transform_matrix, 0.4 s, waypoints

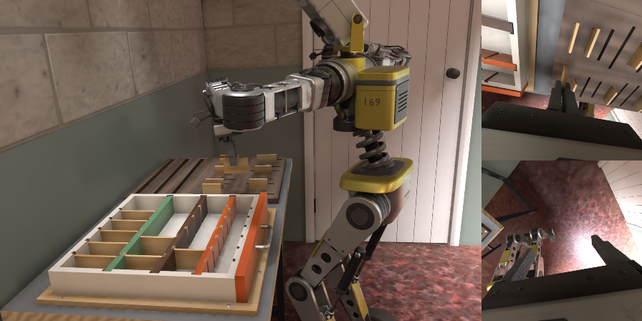R 270 -395 210, 0 0 -100, 0 -100 0, 110. L 253 315 105, -12 -7 -99, 44 -90 1, 5. Base. Camera -431 1212 455, 57 -77 -30, -82 -58 -6
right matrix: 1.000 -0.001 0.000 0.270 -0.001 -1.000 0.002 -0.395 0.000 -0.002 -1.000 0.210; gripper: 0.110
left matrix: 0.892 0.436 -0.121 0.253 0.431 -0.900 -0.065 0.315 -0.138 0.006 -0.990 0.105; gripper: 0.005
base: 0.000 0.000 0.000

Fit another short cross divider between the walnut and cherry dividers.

left matrix: 0.892 0.435 -0.123 0.204 0.431 -0.900 -0.058 0.454 -0.136 -0.002 -0.991 0.104; gripper: 0.000
